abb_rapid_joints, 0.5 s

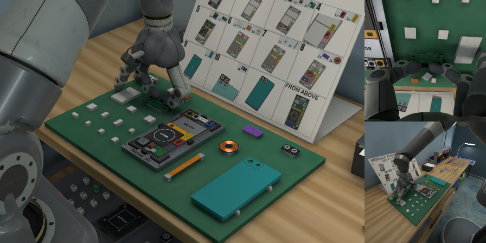R joints -17 50 25 86 -41 57 -59, 576 350 25, 0 0 -100, -9 100 0, 17, tips 0 -22 158, 30 114 165, 0 18 160, -30 115 165. Torso joints 776. Base. Camera -72 -533 692, 52 65 -55, 77 -63 -2
MoveAbsJ [-17.1,50.1,25.1,86.5,-40.6,57.1,-59.2], vmax, fine, tool0;
g_MoveTo 16.8;
Set_thumb [0.0,-22.0,157.7];
Set_index [30.3,113.7,165.3];
Set_middle [0.0,18.2,160.0];
Set_ring [-30.3,114.8,164.6];
Set_torso [776.1];
Set_base [0.0,0.0,0.0];

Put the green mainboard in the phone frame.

MoveAbsJ [-16.0,48.2,25.5,87.8,-40.2,57.9,-60.2], vmax, fine, tool0;
g_MoveTo 1.9;
Set_thumb [0.0,-20.5,157.1];
Set_index [30.3,112.4,166.1];
Set_middle [0.0,15.8,158.6];
Set_ring [-30.3,113.4,165.7];
Set_base [-0.1,0.0,0.0];
